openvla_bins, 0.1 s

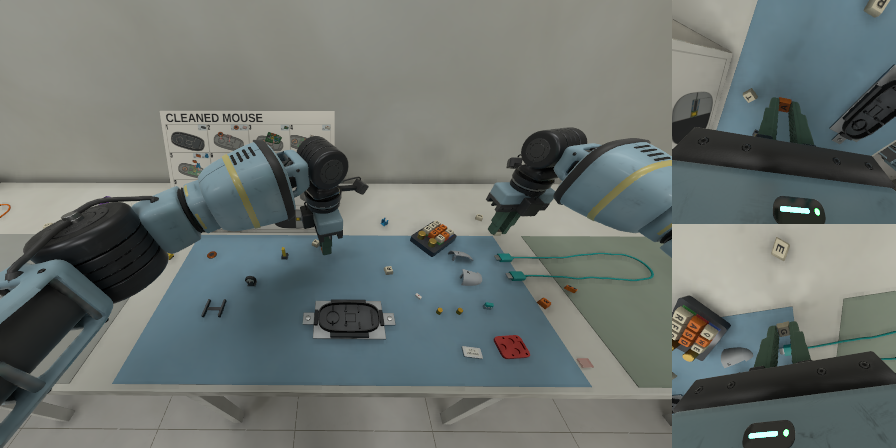R 401 10 588, -1 73 69, 100 -3 6, 17. L -24 49 544, 0 73 68, 28 65 -70, 16. Base. Head 0 43. Camera 456, 0 -73 -68

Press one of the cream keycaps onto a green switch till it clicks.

112 126 119 128 121 122 34 114 118 124 128 140 139 30 128 128 128 128 128
